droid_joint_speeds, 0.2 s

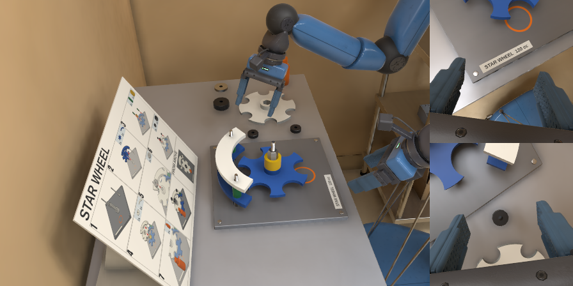R joints -6 12 110 8 -102 122, 547 -134 975, 30 18 -94, 89 -41 21, 77. L joints 2 -31 141 25 -78 141, 350 132 967, 50 -40 -77, -62 -78 0, 80. Torso joints 732. Base. Camera 656 755 1611, 0 -76 -65, -100 5 -7

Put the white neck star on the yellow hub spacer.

[0.62, -0.50, 0.43, 0.38, 0.32, 0.27, 0.12, 0.01, 0.00, 0.00, 0.00, 0.00, -0.01, 0.15, 0.000, 0.000, 0.000, 0.00]
